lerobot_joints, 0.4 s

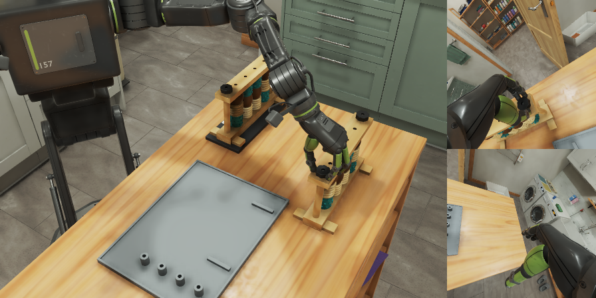R joints 91 33 -55 87 -121 100 -138, 580 -180 341, 0 0 -100, 100 0 0, 96, tips 15 -12 123, 21 106 124, 4 106 125, -13 107 122, -28 104 102. L joints 104 52 -112 63 71 -62 58, 633 489 181, 1 1 -100, -77 -64 -1, 24, tips 17 -27 124, 25 -65 126, 5 -67 125, -10 -40 59, -21 -40 54. Torso joints 453. Base. Camera 1302 27 938, -71 24 -66, 34 94 -2
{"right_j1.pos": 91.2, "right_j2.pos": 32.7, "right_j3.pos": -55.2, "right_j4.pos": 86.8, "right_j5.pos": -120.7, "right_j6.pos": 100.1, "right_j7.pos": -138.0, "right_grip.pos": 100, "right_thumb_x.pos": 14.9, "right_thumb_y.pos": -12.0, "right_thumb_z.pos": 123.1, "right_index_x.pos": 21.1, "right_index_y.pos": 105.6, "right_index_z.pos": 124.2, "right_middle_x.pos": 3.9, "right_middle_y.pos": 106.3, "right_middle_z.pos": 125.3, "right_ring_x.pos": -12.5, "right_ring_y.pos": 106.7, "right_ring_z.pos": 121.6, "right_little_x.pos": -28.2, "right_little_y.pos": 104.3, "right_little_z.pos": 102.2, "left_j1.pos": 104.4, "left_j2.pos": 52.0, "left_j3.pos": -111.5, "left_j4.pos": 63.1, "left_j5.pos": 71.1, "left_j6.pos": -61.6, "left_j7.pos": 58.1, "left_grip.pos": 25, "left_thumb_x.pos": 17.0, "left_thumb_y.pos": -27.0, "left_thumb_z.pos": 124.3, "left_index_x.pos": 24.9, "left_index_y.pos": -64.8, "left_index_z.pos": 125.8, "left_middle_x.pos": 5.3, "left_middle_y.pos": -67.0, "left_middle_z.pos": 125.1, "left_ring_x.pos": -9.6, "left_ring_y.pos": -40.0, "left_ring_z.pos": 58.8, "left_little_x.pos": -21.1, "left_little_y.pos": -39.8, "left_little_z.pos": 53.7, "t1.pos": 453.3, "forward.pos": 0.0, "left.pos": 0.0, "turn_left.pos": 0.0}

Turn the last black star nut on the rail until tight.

{"right_j1.pos": 91.0, "right_j2.pos": 32.8, "right_j3.pos": -55.3, "right_j4.pos": 87.1, "right_j5.pos": -120.8, "right_j6.pos": 100.0, "right_j7.pos": -137.8, "right_grip.pos": 100, "right_thumb_x.pos": 14.9, "right_thumb_y.pos": -12.0, "right_thumb_z.pos": 123.1, "right_index_x.pos": 21.1, "right_index_y.pos": 105.6, "right_index_z.pos": 124.3, "right_middle_x.pos": 3.9, "right_middle_y.pos": 106.3, "right_middle_z.pos": 125.3, "right_ring_x.pos": -12.6, "right_ring_y.pos": 106.7, "right_ring_z.pos": 121.6, "right_little_x.pos": -28.2, "right_little_y.pos": 104.3, "right_little_z.pos": 102.2, "left_j1.pos": 104.5, "left_j2.pos": 52.6, "left_j3.pos": -112.7, "left_j4.pos": 62.9, "left_j5.pos": 73.2, "left_j6.pos": -59.0, "left_j7.pos": 53.8, "left_grip.pos": 9, "left_thumb_x.pos": 15.9, "left_thumb_y.pos": -55.2, "left_thumb_z.pos": 113.3, "left_index_x.pos": 21.7, "left_index_y.pos": -47.8, "left_index_z.pos": 119.8, "left_middle_x.pos": 5.2, "left_middle_y.pos": -52.0, "left_middle_z.pos": 119.1, "left_ring_x.pos": -10.5, "left_ring_y.pos": -41.6, "left_ring_z.pos": 56.4, "left_little_x.pos": -21.4, "left_little_y.pos": -41.6, "left_little_z.pos": 51.2, "t1.pos": 455.1, "forward.pos": 0.0, "left.pos": 0.0, "turn_left.pos": 0.0}
